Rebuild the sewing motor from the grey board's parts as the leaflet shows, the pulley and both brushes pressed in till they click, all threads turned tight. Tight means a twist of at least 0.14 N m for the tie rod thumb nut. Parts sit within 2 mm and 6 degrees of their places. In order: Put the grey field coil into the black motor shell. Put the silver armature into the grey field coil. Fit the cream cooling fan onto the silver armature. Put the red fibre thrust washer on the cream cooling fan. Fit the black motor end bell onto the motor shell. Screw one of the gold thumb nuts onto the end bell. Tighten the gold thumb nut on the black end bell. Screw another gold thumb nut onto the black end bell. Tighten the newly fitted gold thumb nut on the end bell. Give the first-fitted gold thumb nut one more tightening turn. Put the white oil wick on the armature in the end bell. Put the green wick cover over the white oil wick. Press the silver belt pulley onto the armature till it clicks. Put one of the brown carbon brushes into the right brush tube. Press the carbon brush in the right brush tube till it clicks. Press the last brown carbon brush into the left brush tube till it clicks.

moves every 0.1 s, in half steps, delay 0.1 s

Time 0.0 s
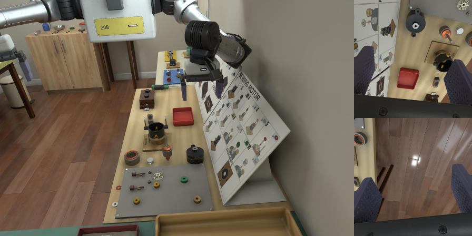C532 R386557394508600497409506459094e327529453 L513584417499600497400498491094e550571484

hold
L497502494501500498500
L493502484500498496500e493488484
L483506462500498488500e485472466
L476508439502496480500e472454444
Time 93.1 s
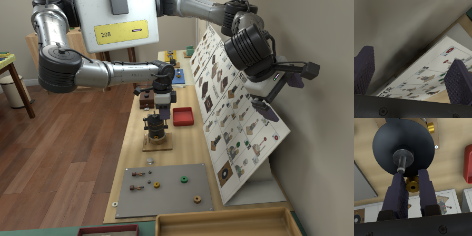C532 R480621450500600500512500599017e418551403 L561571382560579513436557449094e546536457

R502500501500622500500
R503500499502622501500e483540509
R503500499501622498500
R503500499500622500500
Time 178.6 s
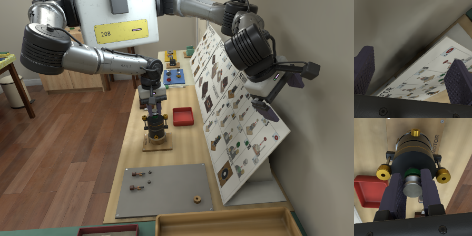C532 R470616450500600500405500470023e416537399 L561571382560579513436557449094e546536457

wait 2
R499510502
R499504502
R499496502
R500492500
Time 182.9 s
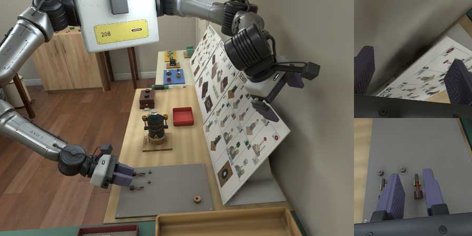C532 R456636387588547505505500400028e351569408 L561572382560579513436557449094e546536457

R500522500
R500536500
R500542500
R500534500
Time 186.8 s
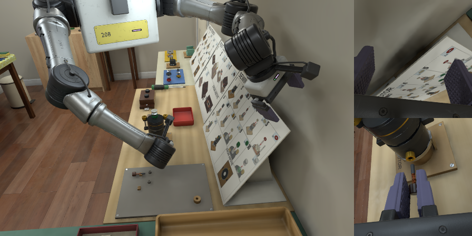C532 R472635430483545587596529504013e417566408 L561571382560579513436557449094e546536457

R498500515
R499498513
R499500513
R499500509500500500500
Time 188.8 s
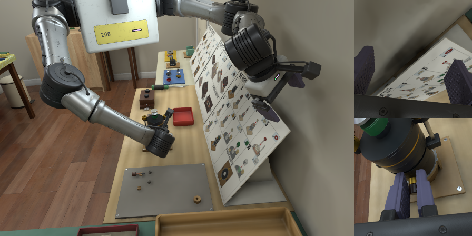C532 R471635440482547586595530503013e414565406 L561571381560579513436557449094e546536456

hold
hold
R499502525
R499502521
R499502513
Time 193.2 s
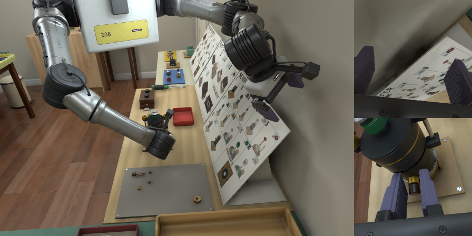C532 R472635440482545587595530504024e415565407 L561572382560579513436557449094e546536457

R500500488
R500502477
R498510471
R496520472500500500476
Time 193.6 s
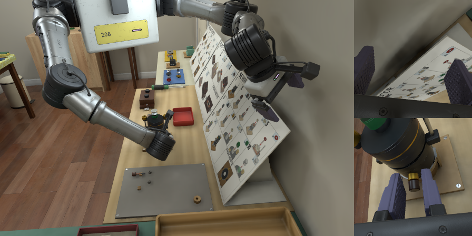C532 R472635437482545587595529504024e415565407 L561572382560579513436557449094e546536457

R493528480
R493526489
R496516495
hold
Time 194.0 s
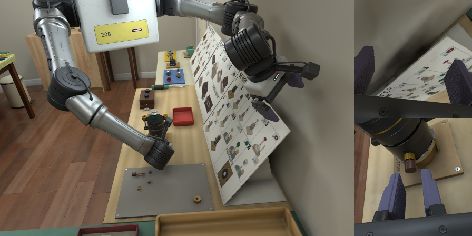C532 R470640433482545587595529504024e416569409 L561572382560579513436557449094e546536457

hold
R499500502
R500500507
R500500512
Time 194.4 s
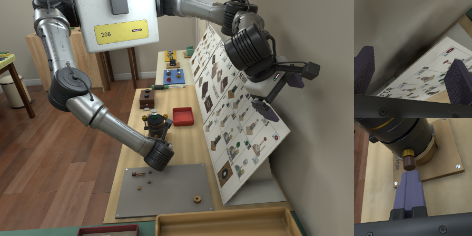C532 R470641433482545587595529505000e417569410 L561571382560579513436557449094e546536457

R501500514
R499500513
R499500518
R498502522
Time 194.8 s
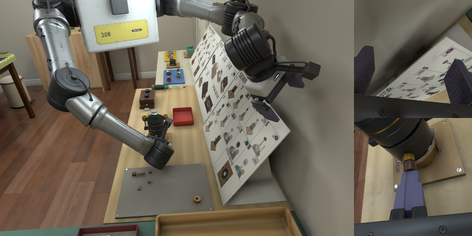C532 R470641434482546587595529504000e416569409 L561571381560579513436557449094e546536456

R500502528
R500504532
R499504534
R498506538
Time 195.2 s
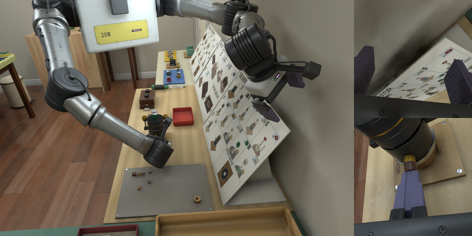C532 R470640434483546587595529504000e415569409 L561571381560579513436557449094e546536456

hold
hold
hold
R501508531
R499508521
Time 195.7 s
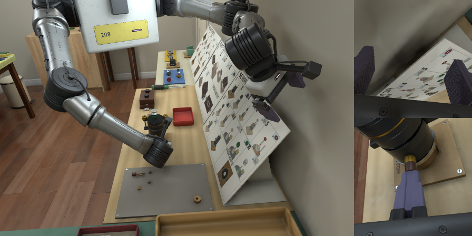C532 R470640435483546587596529503000e415569408 L561571381560579513436557449094e546536456

R500506507
R501502494e512496503
R506488494
R508474498498500499524
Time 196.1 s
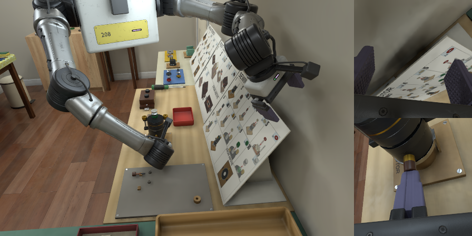C532 R470641434482545588595529505000e416569409 L561572382560579513436557449094e546536457

R508472502
R504480505
R504488505
hold
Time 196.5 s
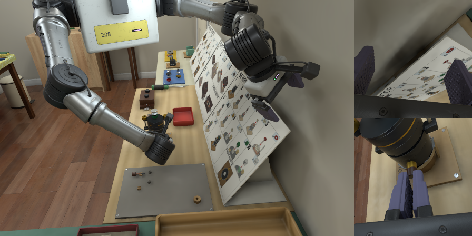C532 R472636435482546587596529504010e416565407 L561571382560579513436557449094e546536457

hold
hold
R499500506
R497500512
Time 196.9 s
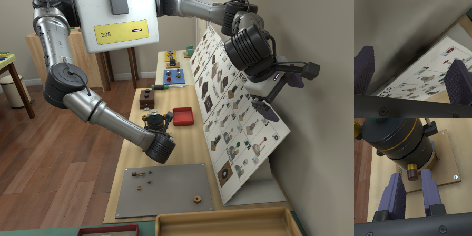C532 R472635435482546587596529504024e416565407 L561572382560579513436557449094e546536457

R499500518
R499500521
R500500519
R498500515
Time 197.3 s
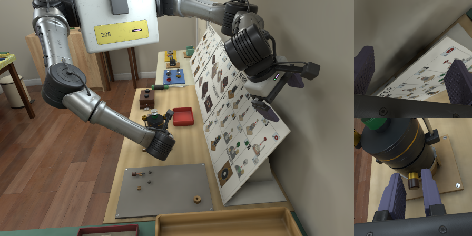C532 R472635439482546587596529504024e415565407 L561572382560579513436557449094e546536457

hold
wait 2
R501500503500500500476
hold
hold
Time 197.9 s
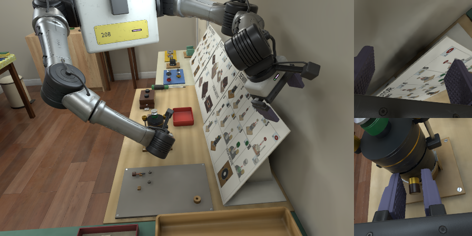C532 R471635440482546587596529504024e415565406 L561571382560579513436557449094e546536457

hold
hold
hold
hold
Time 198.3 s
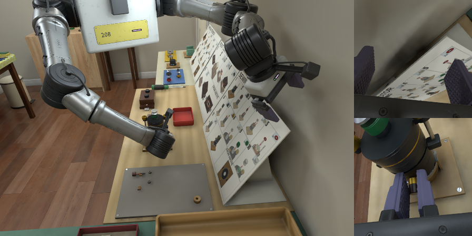C532 R471635440482546587596529504013e415565406 L561571382560579513436557449094e546536457

hold
hold
hold
R499502497
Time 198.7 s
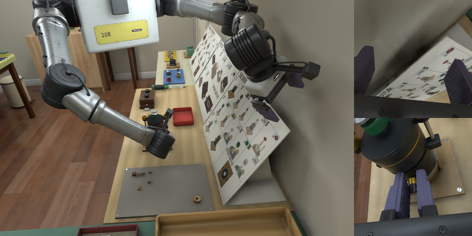C532 R471635440482546587596529504013e415565407 L561571382560579513436557449094e546536457

R501500494
R501500491
hold
hold
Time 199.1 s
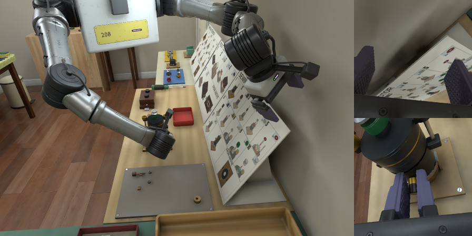C532 R471635440482545587596529505013e415565407 L561572382560579513436557450094e546536457

R501500498
R502500501499500502511
R501500503
R501500503500500500500
hold
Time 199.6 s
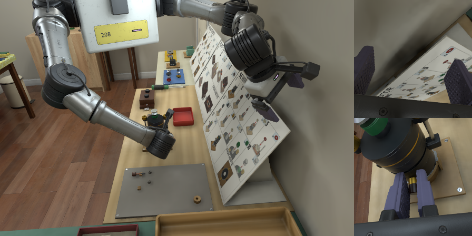C532 R471635440482545587595530505013e415565407 L561572382560579513436557449094e546536457

hold
R499502502
hold
hold
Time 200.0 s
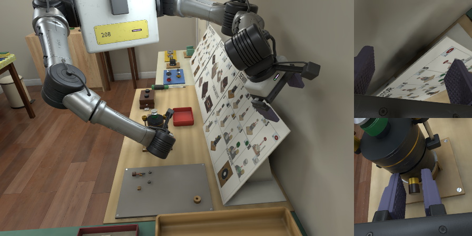C532 R472635440482545587595530505024e415565407 L561571382560579513436557449094e546536457

hold
R501496491
R500492477498506499504
R490490457497536494500
R478492443496570486500e370486456
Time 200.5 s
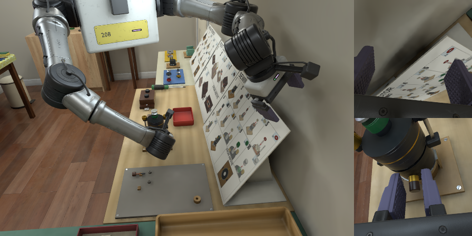C532 R472634438483546587596529503024e414565406 L561572382560579513436557450094e546536457

R464500430494594483500e325492462
R466504424491604481500e313500483
R464508419488608481500e313510506
R460508414486610485500e327516526
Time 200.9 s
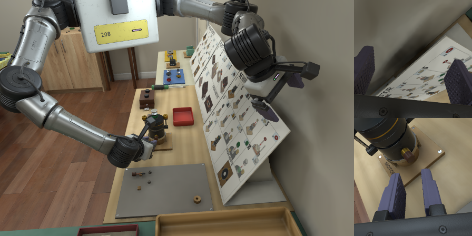C532 R466634425539548578583518448024e383563400 L561571382560579513435557449094e546536457

R458510413487606487500e351522540
R460508418486598489500
R469506438488574493500
R478504459491548495500
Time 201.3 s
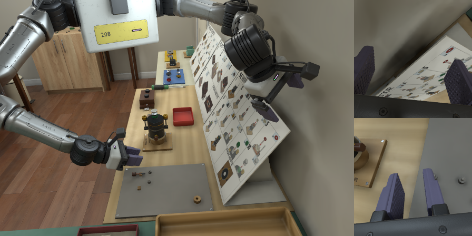C532 R458636408584548526527504404028e353568407 L561572382560579513435557449094e546536457

R489500480495524497500
hold
hold
hold
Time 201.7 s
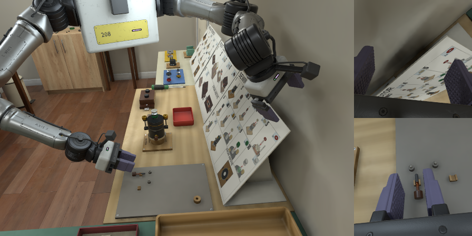C532 R455636402588547505505500400028e346571412 L561572382560579513436557449094e546536457

R503512499
R503526499
R502538501502500501500
R499542502
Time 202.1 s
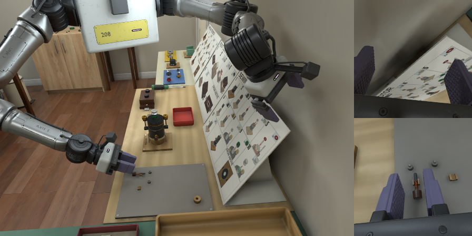C532 R455639402588547505505500400028e347573413 L561572382560579513436557449094e546536457

R500532500
R500520500
hold
R498504499
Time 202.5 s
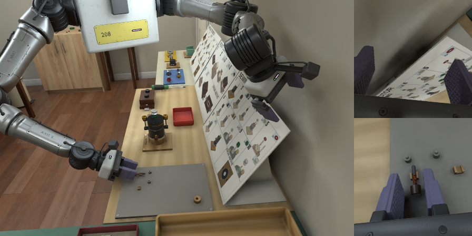C532 R455645402588547505505501400028e348578415 L561572382560579513436557450094e546536457

hold
R500500500500502500472
hold
R500500500500500500500
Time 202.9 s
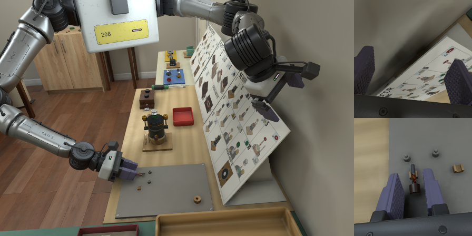C532 R455646402588547504505501400028e348579416 L561572382560579513436557449094e546536457

hold
hold
hold
hold
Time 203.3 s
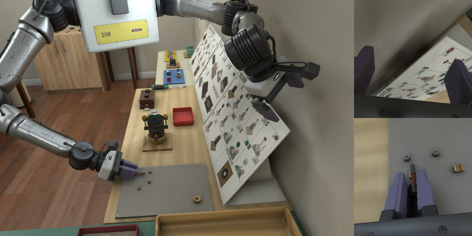C532 R455646402588547504505500400013e348579416 L561572382560579513436557449094e546536457

hold
R500488500
R498474503500502500500
R490458522500510500500
R478454545500518500500
R466456570500526500500
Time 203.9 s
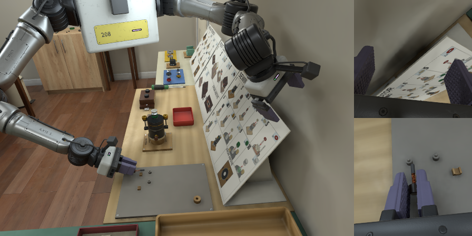C532 R454641404588547502502500400013e346575414 L561571382560579513436557449094e546536457

R459462585500534500500
R457466593500538500500e438522558
R456466595500538500500
R454466594500538500500
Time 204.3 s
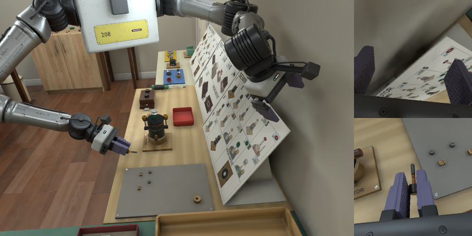C532 R447632420586548482479500402013e334575421 L561571382560579513436557449094e546536457

R455466592501538498500
R459466594499542497500
R466468596498546499500
R492470597500552500500
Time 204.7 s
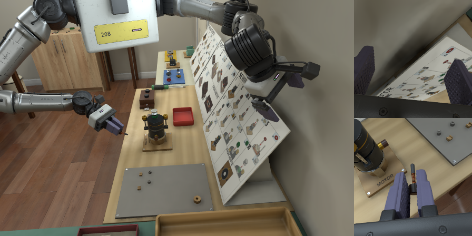C532 R437625440578548459453501412013e326582436 L561571382560579513435557449094e546536457

R518472592500560500500
R551480579500564500500e625638622
R575486565500564500500e659628628
R593492550500562500500e673600632
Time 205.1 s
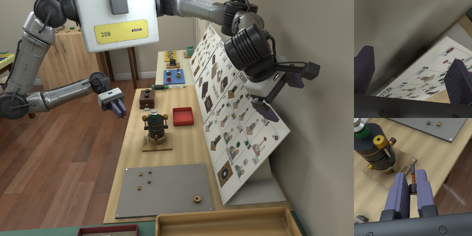C532 R439620458555548432422500437013e339605457 L561572382560579513436557449094e546536457

R599500540500558500500e662568654
R597518536502554501500e641536671
R587538533502548501500e620508663
R568560526500536500500e590494611
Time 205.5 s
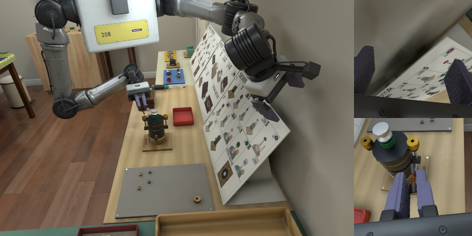C532 R459620467522548415403500475013e372620487 L561571382560579513436557449094e546536457

R545572517500522500500e559494553
R521562508500510500500e529498515
R508542502
R503522499
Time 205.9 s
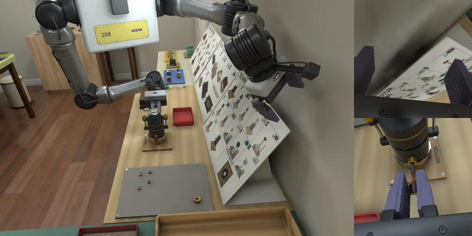C532 R469632471505548412400500495013e386620502 L561572382560579513436557449094e546536457

R501508498500500500500
R500502500
hold
R500500500
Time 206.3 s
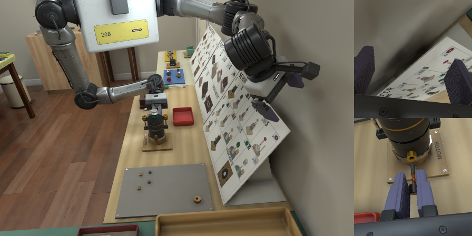C532 R469635471505548412400500495013e386619502 L561571382560579513436557449094e546536457

R501498494
R501498487
R501500482
R500500484
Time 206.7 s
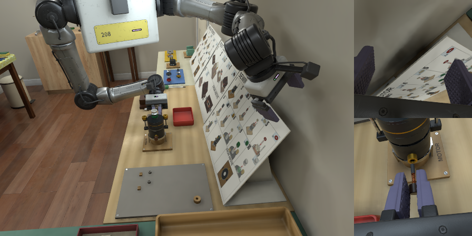C532 R470635469505548412400500495013e386620502 L561572382560579513436557449094e546536457

R501500487
R500500488
hold
R500500496
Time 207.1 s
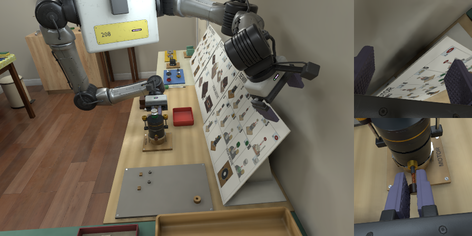C532 R470635466504548413400500495013e386620500 L561572382560579513436557449094e546536457

hold
hold
R501500491
R503500483
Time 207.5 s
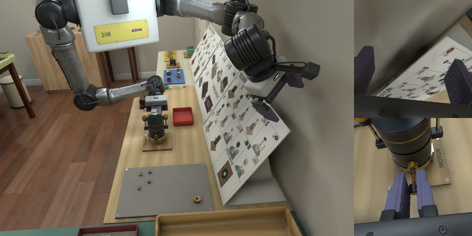C532 R470635466505548412400500495013e386620500 L561572382560579513436557449094e546536457

R503500476
R503500476
R501500479
R502500485
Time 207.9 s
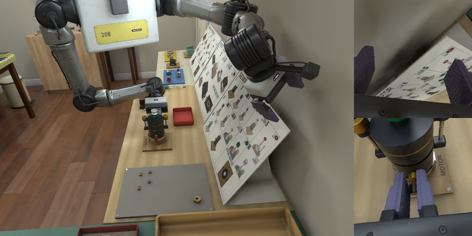C532 R470635461505548412400500495013e387620497 L561572382560579513436557449094e546536457

R500500488
R501498487
R501500482
R502500478
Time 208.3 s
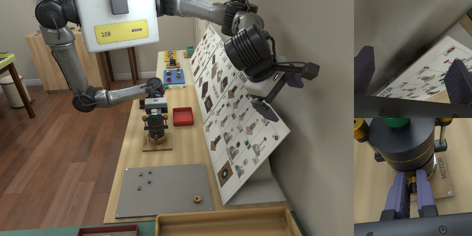C532 R470635460505549413400500495013e386620496 L561572382560579513436557450094e546536457

R502500473
R503500472
R503498472
hold
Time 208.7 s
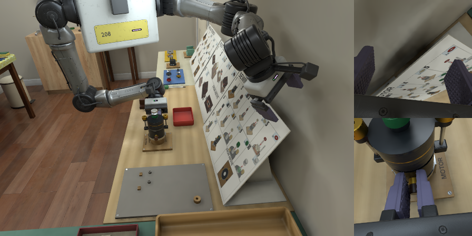C532 R470635460504550413400500495013e387620496 L561572383560579513436558450094e546536457

hold
R502498478
R503498483
R501498491
R501498498
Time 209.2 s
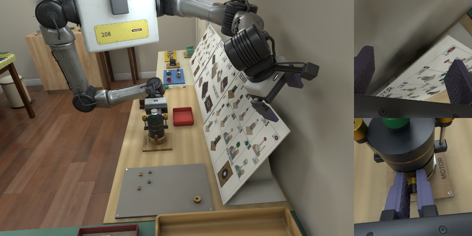C532 R470635460505550413400500495013e387620496 L561572382560579513436558450094e546536457

R500498504
R501498510
hold
hold
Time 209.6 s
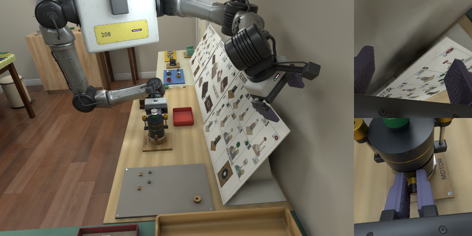C532 R470635460504548412400500495013e386620497 L561571382560579513436557449094e546536456

hold
R501498505
R502498501502500501511
hold
hold
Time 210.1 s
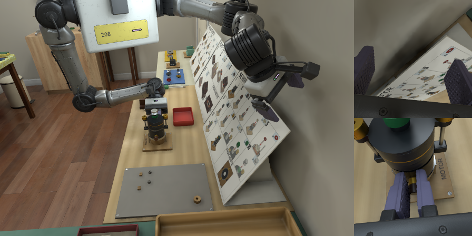C532 R470635460504548413400499495013e387620497 L561572382560579513436557449094e546536457

hold
hold
R498502499
hold
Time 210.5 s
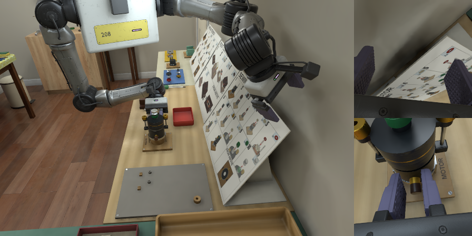C532 R470635460504548413400500495024e387620497 L561572382560579513436557449094e546536457

hold
hold
R499500509
R499498521501500498500
R498486531507500500500
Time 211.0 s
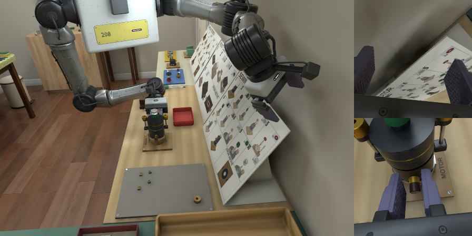C532 R470635461504548413400500495024e387620497 L561571382560579513436557449094e546536457

R498474536513500501536
R499458534522500502500
R499446530530500501500e515486562
R499442525530500501500e521484566
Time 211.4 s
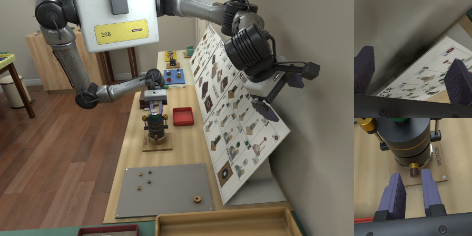C532 R470628468504559419400500495024e387619503 L561572382560579513436557449094e546536457

R499448525528500503500e525482564
R499460518521500503500e524488538
R500474512513500501500e516494512
R500488504
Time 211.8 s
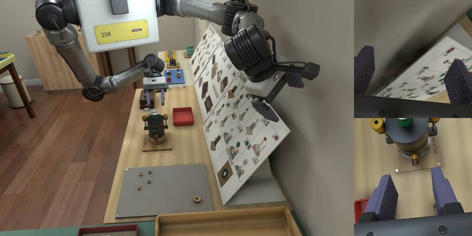C532 R469619473504572431400500495051e392616515 L561572382560579513436557450094e546536457

hold
R500500500
hold
hold
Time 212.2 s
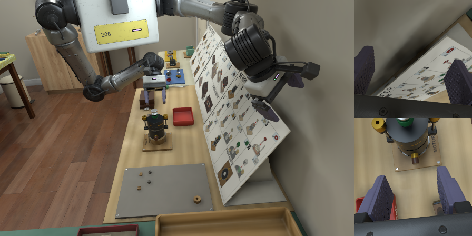C532 R469618473504573432400500495060e393616514 L561572382560579513436557449094e546536457

hold
hold
hold
hold
